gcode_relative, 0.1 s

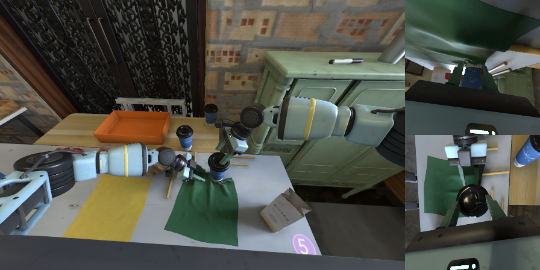R 498 -53 182, -9 42 -90, 98 21 1, 60. L 476 22 46, 1 -71 -70, 100 -1 4, 39. Base. Head 3 45. Camera 162 4 628, 71 4 -71, 5 -100 0

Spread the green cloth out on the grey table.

G4 P0
